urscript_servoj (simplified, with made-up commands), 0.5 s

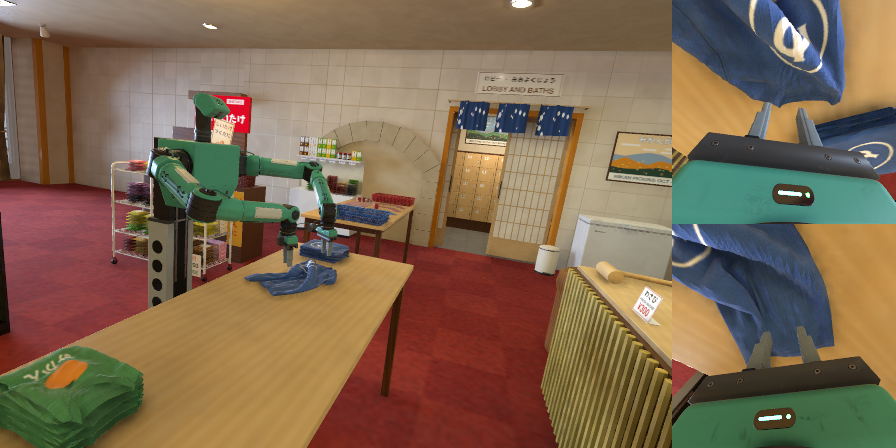R joints 75 28 -91 98 -106 80 23, 575 -75 106, 4 4 -100, 74 -68 0, 38. L joints 90 36 -114 90 86 -68 -69, 632 220 92, 3 6 -100, -83 56 1, 38. Torso joints 699. Base. Camera 1246 -1415 593, -33 92 -20, 93 35 10
right: servoj([1.3041, 0.4956, -1.5920, 1.7018, -1.8515, 1.4020, 0.3983])
right: rq_move(168)
left: servoj([1.5768, 0.6201, -1.9954, 1.5648, 1.5075, -1.1828, -1.1970])
left: rq_move(167)
set_torso([0.699])
set_base([0.000, 0.000, 0.0000])

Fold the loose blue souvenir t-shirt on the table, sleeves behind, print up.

right: servoj([1.2824, 0.6624, -1.6150, 1.8495, -1.8575, 1.4110, 0.3729])
left: servoj([1.5434, 0.5392, -1.9400, 1.3870, 1.6085, -1.1880, -1.4325])
set_torso([0.697])
set_base([0.000, 0.000, 0.0001])
